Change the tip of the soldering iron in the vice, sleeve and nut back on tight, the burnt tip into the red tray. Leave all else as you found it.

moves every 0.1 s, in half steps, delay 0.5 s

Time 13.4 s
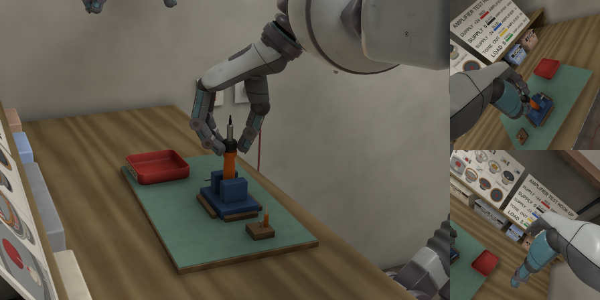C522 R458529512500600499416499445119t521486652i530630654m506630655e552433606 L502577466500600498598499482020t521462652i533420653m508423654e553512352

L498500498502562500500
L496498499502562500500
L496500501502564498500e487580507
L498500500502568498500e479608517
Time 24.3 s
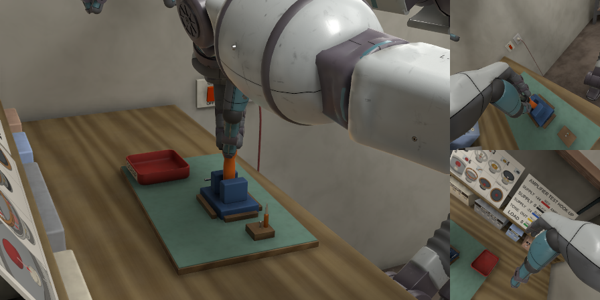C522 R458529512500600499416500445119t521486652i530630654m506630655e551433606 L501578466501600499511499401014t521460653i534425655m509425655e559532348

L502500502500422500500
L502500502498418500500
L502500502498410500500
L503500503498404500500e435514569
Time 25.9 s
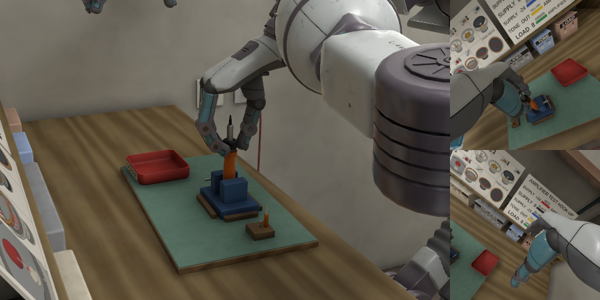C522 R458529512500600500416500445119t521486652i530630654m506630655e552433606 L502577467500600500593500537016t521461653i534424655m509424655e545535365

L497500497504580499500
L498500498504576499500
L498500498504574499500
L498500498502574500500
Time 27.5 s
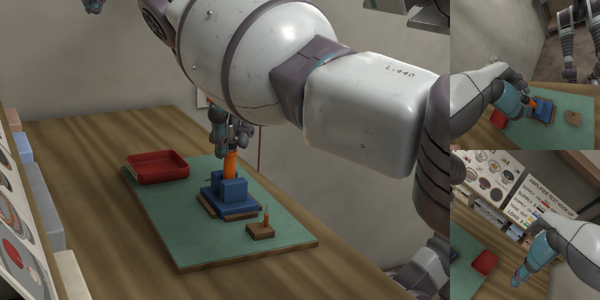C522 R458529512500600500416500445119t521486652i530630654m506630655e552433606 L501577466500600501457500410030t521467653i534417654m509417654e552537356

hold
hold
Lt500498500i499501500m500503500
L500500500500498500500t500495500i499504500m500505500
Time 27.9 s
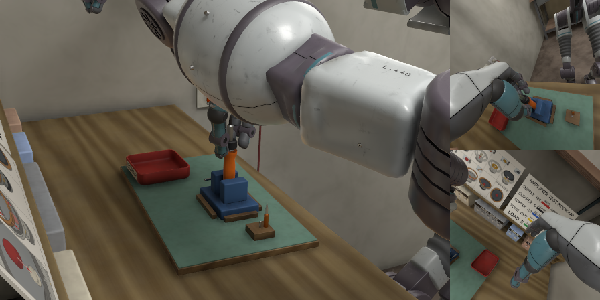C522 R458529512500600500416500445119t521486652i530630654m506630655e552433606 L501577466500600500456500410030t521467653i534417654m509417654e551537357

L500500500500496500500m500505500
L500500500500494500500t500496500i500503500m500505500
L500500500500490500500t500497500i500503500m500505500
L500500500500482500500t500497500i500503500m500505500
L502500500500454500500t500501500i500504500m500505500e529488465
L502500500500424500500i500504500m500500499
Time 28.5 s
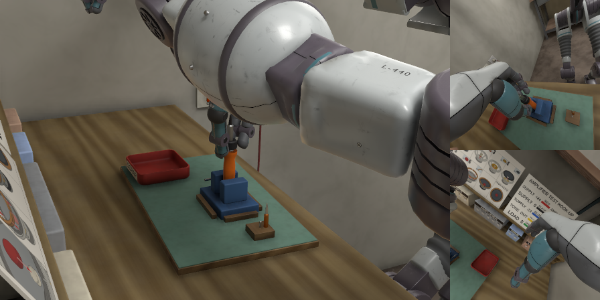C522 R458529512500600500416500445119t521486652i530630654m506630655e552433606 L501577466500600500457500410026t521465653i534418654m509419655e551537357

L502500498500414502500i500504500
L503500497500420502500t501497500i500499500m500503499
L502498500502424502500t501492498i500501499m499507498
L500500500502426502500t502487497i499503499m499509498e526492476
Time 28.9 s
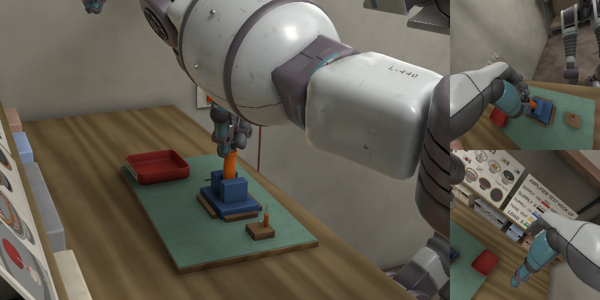C522 R458529512500600500416500445119t521486652i530630654m506630655e552433606 L501577466501600500464500407017t521461653i533422654m509425655e553537355

L502500500500426502500i499504499m499509497
L502498500500424502500t501488497i499504499
L500498500500422502500
L500500500500420500500t500489497
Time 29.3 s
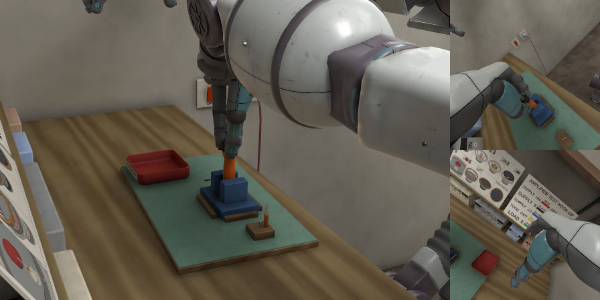C522 R458529512500600499416499445119t521486652i530630654m506630655e552433606 L501578466501600499521499402017t521462653i534425654m509424655e562533345

L500500502498414500500
L500500502498406500500
L500500502498398500500e429516579
L500500502498394500500
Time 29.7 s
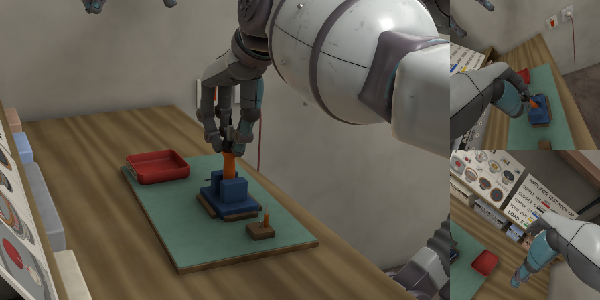C522 R458529512500600500416500445119t521486652i530630654m506630655e552433606 L502578466501600500569499428013t522459653i533426654m509426655e565532343

L500500502496406501500t500493498i500503499m500506498e428518595
L500500502496444499500t500498500i500501500m500501500e454498561
Lt500501500i500499500m500499500e478480523
L502500500496502499500
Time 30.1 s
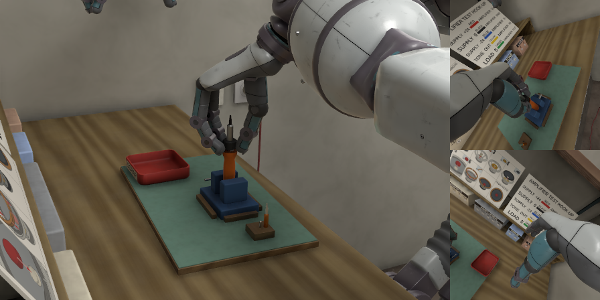C522 R458529512500600500416500445119t521486652i530630654m506630655e552433606 L502578466501600501599499483013t522459653i533426654m509426655e557536350

L502500498498524500500t501501500i500498500m500499500
L500500498500562500500e542478438
L502500498500594500500t500504500i500496500m500496500
L502498498502604500500t500507500i500493500m500491499e577478410
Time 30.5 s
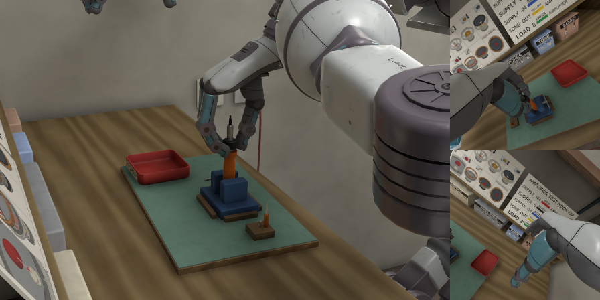C522 R458529512500600500416500445119t521486652i530630654m506630655e551433605 L501577467500600501590500544014t521460653i534426654m509425656e545539366

L501498496502600500500i500495500
L497498497504592501500t500503500i500497500m500496499e561484440
L498500498504584501500m500500499
L498498498504580499500m500501500
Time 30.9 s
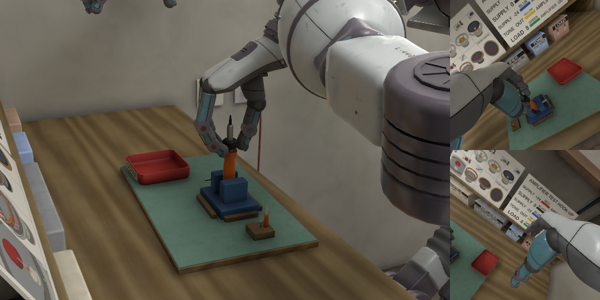C522 R458529512500600499416500445119t521486652i530630654m506630655e552433606 L501578467500600500597500525017t522461653i534424654m509424656e548535361

L498498498504576499500m500501500
L496498499504574499500
L496498499502574500500
L496498501502574500500e482530520
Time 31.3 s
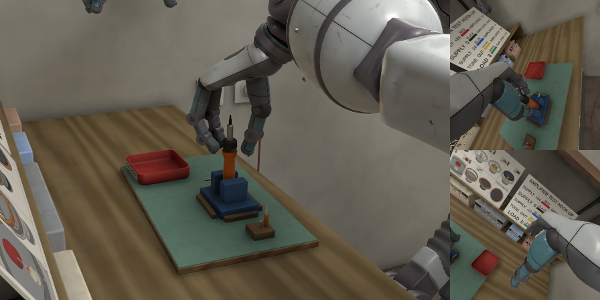C522 R458529512500600500416499445119t521486652i530630654m506630655e551433606 L502578466500600498589499454031t522468653i534418654m509415655e561530345

L496500501502574500500e475558534
L498500500500580498500
L498500500500590498500
L498498502500588498500t500498500i500501500m500502500
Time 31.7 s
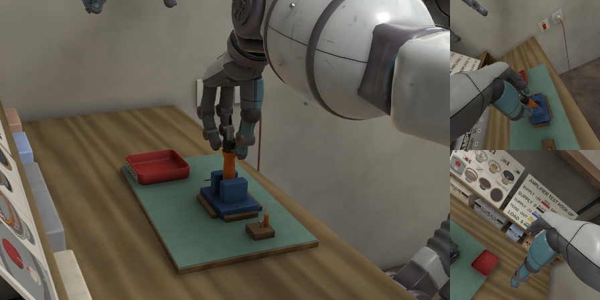C522 R458529512500600500416499445119t521486652i530630654m506630655e552433606 L502578466500600499550499413030t522468653i534417654m509416654e564528342

L498500502500554498500t500495500i500504500m500505500
L498498500500516498500
L500498498500494500500t500496500i500504500m500505500
L502500500498478500500t500496500i500504500m500505500
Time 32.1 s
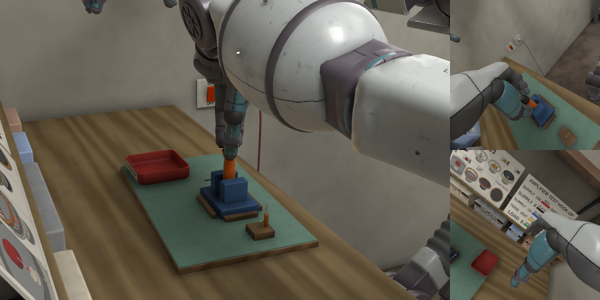C522 R458529512500600500416500445119t521486652i530630654m506630655e552433606 L501578466499600500496500400030t522468653i534417654m509417654e559536349

L502500500498448500500t500496500i500504500m500505500e531488463
L500500500500420500500t500496500i500504500m500505500
L502498500502414500500t500501500i500499500m500505500
L504498499502418502500t500496499i499501500m500501499e543476454
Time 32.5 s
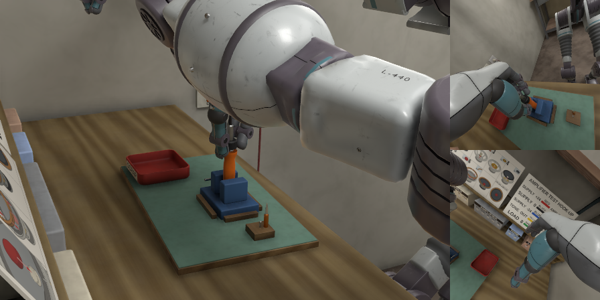C522 R458529512500600500416500445119t521486652i530630654m506630655e551433606 L501578466500600500457500410024t522465653i534420654m509420654e552539357

L504500499502422502500t501491497i499503499m500502498
L502500500502422502500t502486496i499506498m500505497e526500478
L502498502502422502500
L502496502500422502500i499506498m500507497
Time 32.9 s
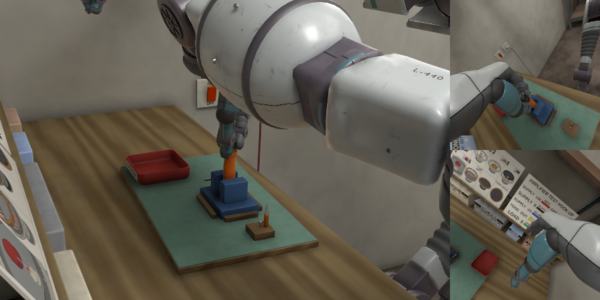C522 R458529512500600499416500445119t521486652i530630654m506630655e551433606 L501578466500600499483499401016t521461653i534424655m509425655e558537350

L502496502500420500500
L503496503500418500500
L503496503498412500500
L501494504498402500500
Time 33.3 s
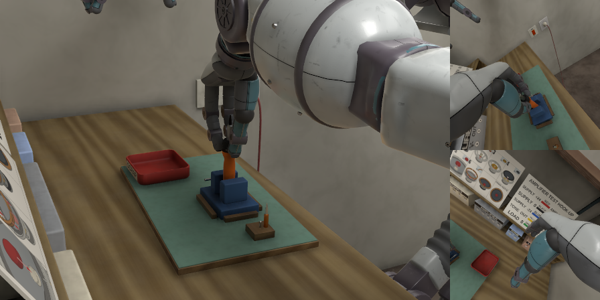C522 R458529512500600499416500445119t521486652i530630654m506630655e551433606 L501578466501600499549499413014t521459653i533425654m509426654e565533343

L501494504498396500500e424510584
L501494504496394501500
L501492504494416501500
L500492502496458501500
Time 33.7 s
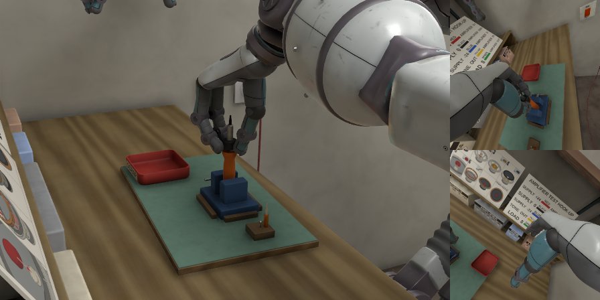C522 R458529512500600500416500445119t521486652i530630654m506630655e552433606 L501577466501600501589499455014t521459653i534425654m509425655e563536345

L500494502496488501500
hold
hold
hold
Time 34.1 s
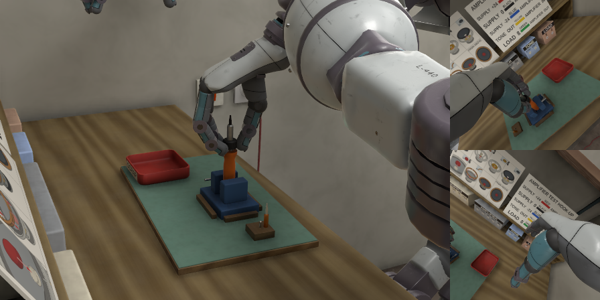C522 R458529512500600500416500445119t521486652i530630654m506630655e552433606 L502577466501600502596499528014t521459653i534425654m510425655e549541361

hold
L500500500
hold
hold
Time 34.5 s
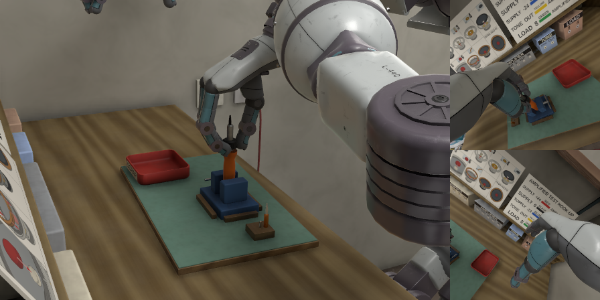C522 R458529512500600500416500445119t521486652i530630654m506630655e552433606 L502577467500600500589500545014t521459653i534425654m510425655e545542368

hold
hold
L500500500
hold
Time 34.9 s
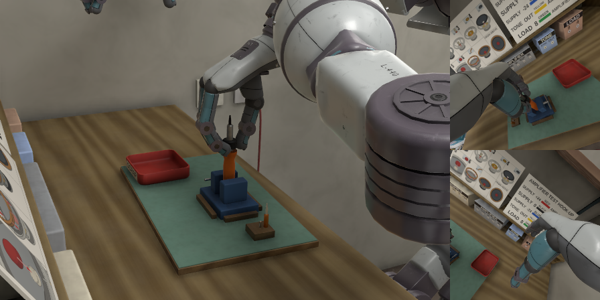C522 R458529512500600500416500445119t521486652i530630654m506630655e552433606 L502577467500600499589500545014t521459653i533425654m509426655e544542368

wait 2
L500496500500506500500t502493498i500503499m499505498e502484491
L500492502502520500500t500499500i500501500m500501500e509470476
L500494500502554500500t500501500i500499500m500499500e535466441
L502496500502588500500
L502496498502602500500t500501500i500499500m500499500e574476408
L502498498502602500500i500499500m500499500
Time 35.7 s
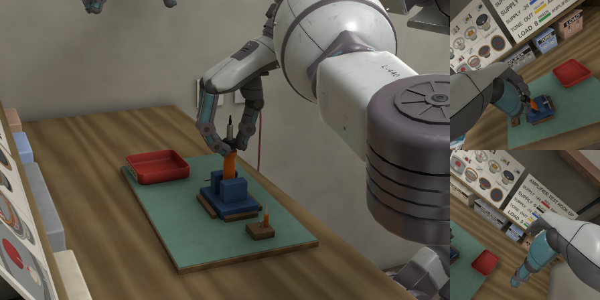C522 R458529512500600500416500445119t521486652i530630654m506630655e552433606 L502577466500600499589500545014t521459653i533425654m509426655e545542368

L500498498502594502500t500504500i500496500m500496500
L500500500504586501500t500505500i499493500m500492499e546488457
L500500500504582499500t501505500i500494500m500491499
L498500498504578499500i500498500m500496499
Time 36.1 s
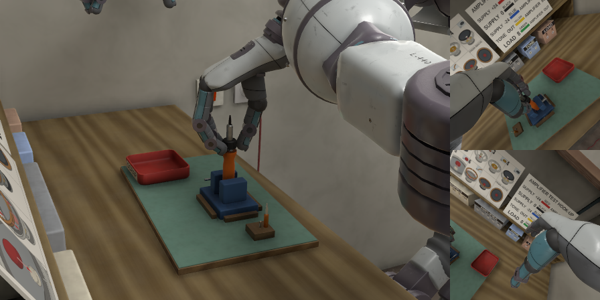C522 R458529512500600499416500445119t521486652i530630654m506630655e552433606 L501577467501600499600500509017t521461653i534424654m509424655e551536357

L497502497503576497500m500501500
L496502499502576498500m500502500
L496502501502576498500
L498502500502576498500e473556536
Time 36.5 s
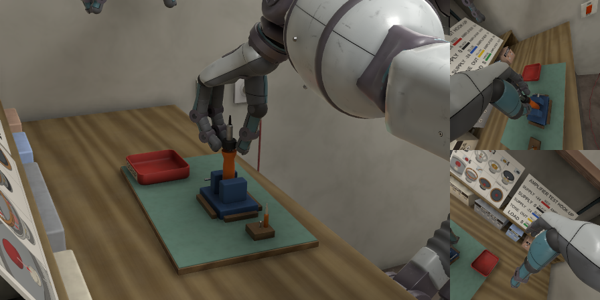C522 R458529512500600499416499445119t521486652i530630654m506630655e552433606 L502577466500600498582499442024t521464653i534419654m509420655e563532344

L498502500500582498500
L500504500500592498500
L498502502500584498500t500498500i500502500m500502500
L498502502500548498500t500495500i500504500m500504500
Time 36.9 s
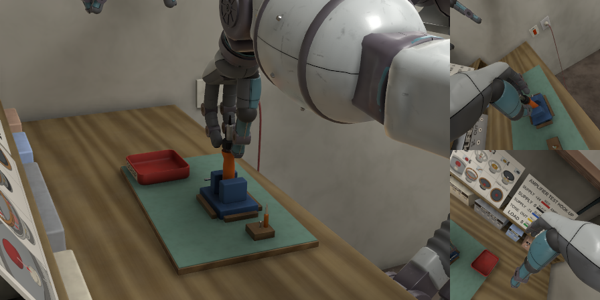C522 R458529512500600500416500445119t521486652i530630654m506630655e552433606 L501577466499600499537500407030t521467653i534417654m509417654e564531343

L500500502498512498500i500504500m500504500
L504500499498494498500t500496500i500504500m500504500
L504500499500476498500t500496500i500504500m500504500
L502502498500442500500t500501500i500504500m500504500
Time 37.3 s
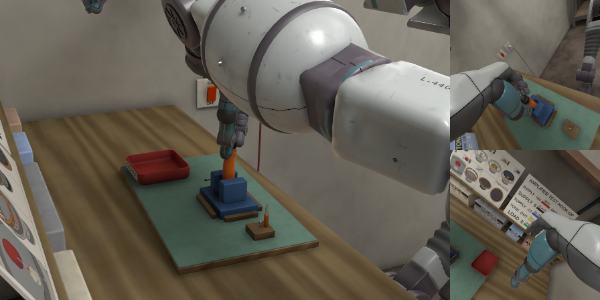C522 R458529512500600500416500445119t521486652i530630654m506630655e552433606 L501577466499600500477500403030t521467653i534417654m509417654e556539353

L502500498500416500500i500505500m500504500e551486442
L504498499500412500500i500499500m500505500
L502498500502418502500t500498500i499500500m500501500
L502500500502420502500t501492498i499502499m500503498e535496470
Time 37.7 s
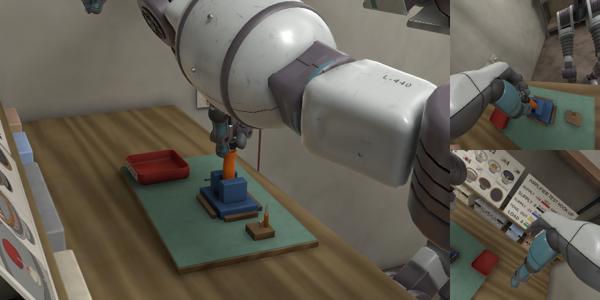C522 R458529512500600500416500445119t521486652i530630654m506630655e552433606 L501577466500600500459500409021t521462653i534422654m509421654e552540357

L502500500502420502500t501488497i499505498m499505497e525508482
L502500500500420502500t501488497i499506498m499506497
L502498500500418502500
L500498502500416502500
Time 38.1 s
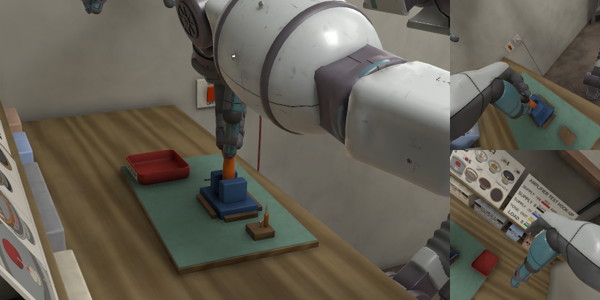C522 R458529512500600499416500445119t521486652i530630654m506630655e552434606 L501577466501600499510499401018t521463653i534426655m509424655e560538348

L500500502500412500500
L500498502498408500500
L500498500498404500500e437512569
L500500500498402500500t501492498
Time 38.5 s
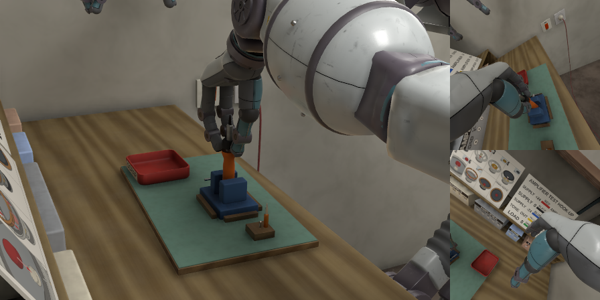C522 R458529512500600500416500445119t521486652i530630654m506630655e552433606 L501578466501600500564499423013t522459652i533426654m509425654e565538344

L500498502496428501500t500496499i500502499m500503499e443502567
L500498502496466501500t499500500i500499500m500499500e466480534
L502500500496494501500
L502498498498510500500t500501500i500499500m500499500
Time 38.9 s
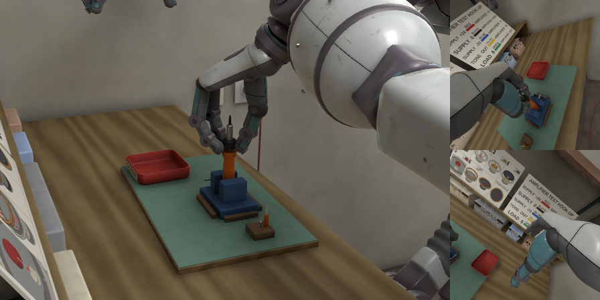C522 R458529512500600500416500445119t521486652i530630654m506630655e552433606 L502578467501600501597499477013t522458653i533426654m509424654e559542350

L500500498498540500500i500499500m500499500e526484460
L500500498500576500500t500502500i500498500m500498500
L502500498500594500500t500506500i500494500m500494500e565480423
L501498496502594500500t500507500
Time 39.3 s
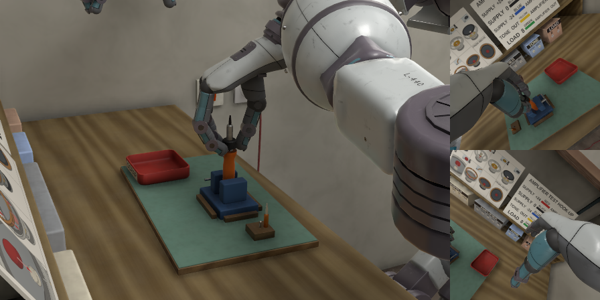C522 R458529512500600500416500445119t521486652i530630654m506630655e551433605 L501578467500600501596500527015t521459653i533425654m509424655e549542362

L499498496504590499500t500505500i500496500
L498498498504584499500t500502500e539484461
L498500498504580499500
L498500498504578499500
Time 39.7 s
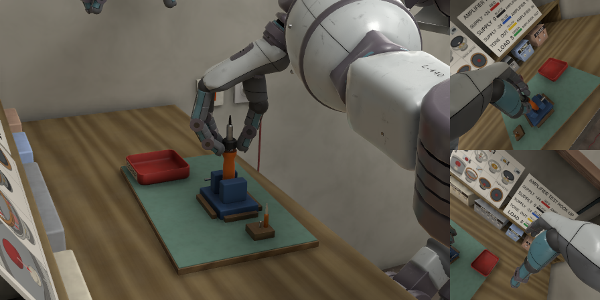C522 R458529512500600499416500445119t521486652i530630654m506630655e552433606 L501578467500600499600500498018t521461653i533423654m509422655e554539355

L498500498502576500500
L496500499502578500500
L496500501502580500500
L496500501502580500500e464538542
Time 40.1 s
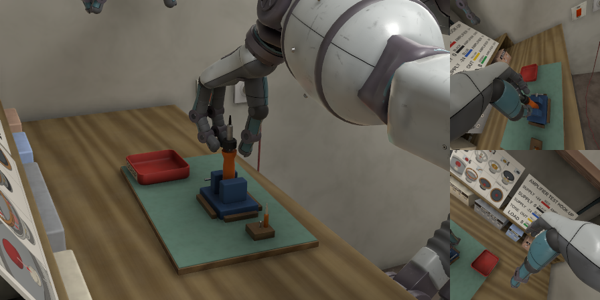C522 R458529512500600499416499445119t521486652i530630654m506630655e552433606 L502578466500600499577499437030t521467653i533418654m509417655e564535344

L498500500500588498500
L498500500500594498500t500499500m500501500
L497498503500566498500t500496500i500503500m500505500
Lt500495500i500504500
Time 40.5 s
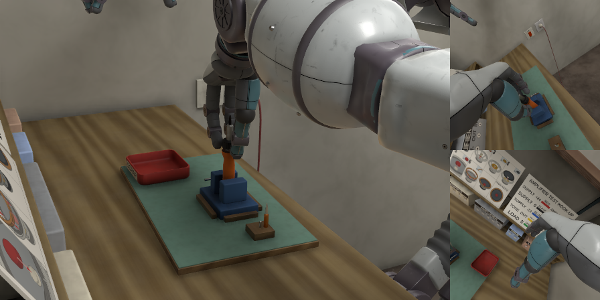C522 R458529512500600500416500445119t521486652i530630654m506630655e552433606 L501578466500600499530499405030t521467653i533417654m509417655e563534344

L502500500500498498500i500504500m500505500
L502500500500484500500t500497500i500504500m500505500
L502500500500456500500t500497500i500504500m500505500e528490467
L502500500500424500500t500497500i500504500m500505499
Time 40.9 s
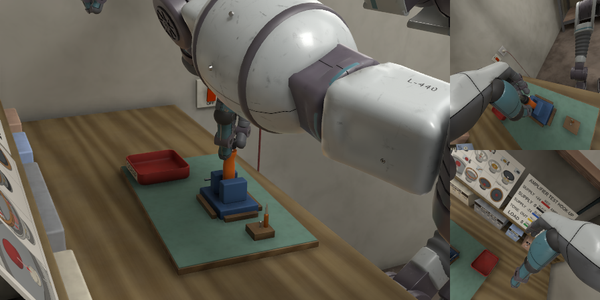C522 R458529512500600500416500445119t521486652i530630654m506630655e552433606 L501578466499600500467500406030t521467653i533417654m509417655e554540355

L503498497500412500500t500501500i500504500m500505500
L504498499502416502500t501499500i500500499m500501500
L502498500502420502500t502494498i500501499m500503498
L502498500502422502500t502488497i499504499m500506497e528500476
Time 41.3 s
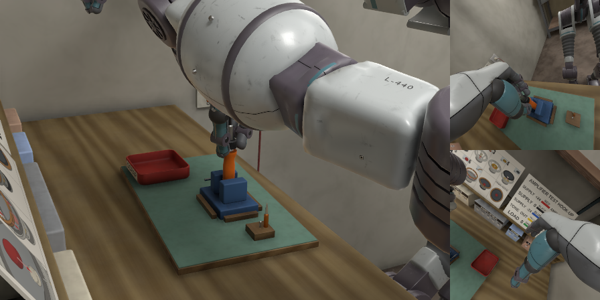C522 R458529512500600500416500445119t521486652i530630654m506630655e552434606 L501578466500600500461500408019t521462653i533422654m509423655e553541357

L502498500500422502500t502488497i499505499m500507497
L502496502500422502500t501489497
L502496502500422500500i499505498
L502496502500418500500
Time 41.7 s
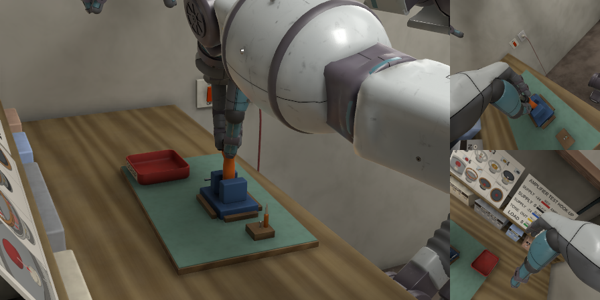C522 R458529512500600499416500445119t521486652i530630654m506630655e552433606 L501578466501600499519499402016t521462653i534426654m509426656e562537346

L502496502498412502500
L503494503498406502500
L501494504498402500500e430512576
L501494504498410500500
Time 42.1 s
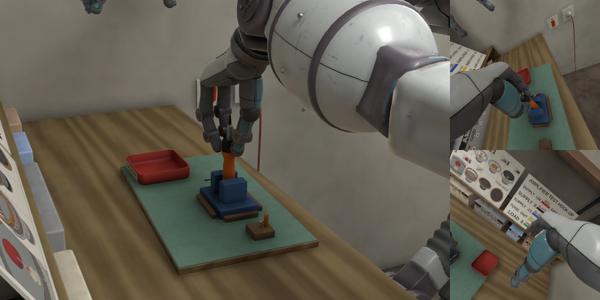C522 R458529512500600500416500445119t521486652i530630654m506630655e552434606 L501577466501600500570499428013t521459653i534426654m509426655e565537343

L501494504496446501500
L500494502496480501500
hold
hold
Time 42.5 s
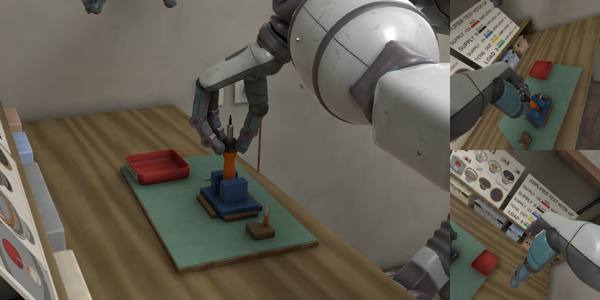C522 R458529512500600500416500445119t521486652i530630654m506630655e552433606 L502577466501600501599499484013t521459652i533426654m509426655e558541351

hold
hold
hold
hold
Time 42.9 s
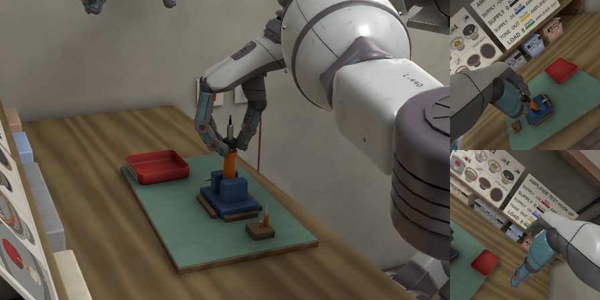C522 R458529512500600500416500445119t521486652i530630654m506630655e551433606 L502577467500600500596499527013t521459653i533426654m509426655e549543362

L500500500
hold
hold
hold
